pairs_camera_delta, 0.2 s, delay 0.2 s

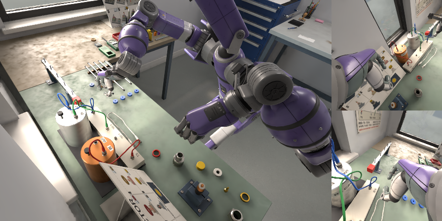R -277 -77 823, -32 79 53, -69 -57 44, 13, tips 17 27 106, 17 67 107, 6 44 74, -10 40 66. L 72 63 506, -15 57 80, 94 -17 30, 13, tips 17 -27 106, 17 -67 107, 7 -44 74, -10 -40 66. Base. Camera 720, 11 -68 -73

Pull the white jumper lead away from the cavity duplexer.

R: position x=-1 y=+49 z=+70 rotation rx=+2.9 ry=+3.2 rz=-1.3 grip=-1 thumb thumb_x=+0 thumb_y=+0 thumb_z=+0 index index_x=+0 index_y=+0 index_z=+0 middle middle_x=+0 middle_y=+0 middle_z=+0 ring ring_x=+0 ring_y=+0 ring_z=-1 | L: position x=+0 y=+1 z=+0 rotation rx=+0.0 ry=+0.0 rz=-0.1 index index_x=+0 index_y=+0 index_z=+0 middle middle_x=+0 middle_y=+0 middle_z=+0 ring ring_x=+0 ring_y=+0 ring_z=-1
